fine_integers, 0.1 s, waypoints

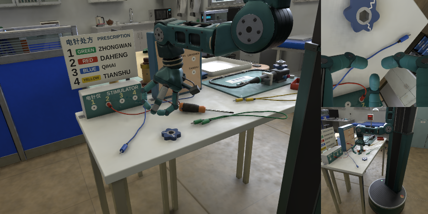R 329 -148 61, 48 27 -83, 72 42 55, 27, tips 0 -22 136, 19 11 136, -19 11 136. Base. Camera 231 481 348, 11 -92 -39, -99 -8 -7
32912,-14762,6135,13776,23891,7139,2727,0,-2166,13628,1892,1093,13607,-1930,1114,13610,0,0,0

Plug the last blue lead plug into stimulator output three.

35303,-11623,5841,10990,25834,7712,2761,0,-2141,13592,1924,1080,13574,-1995,1163,13597,23,0,-8
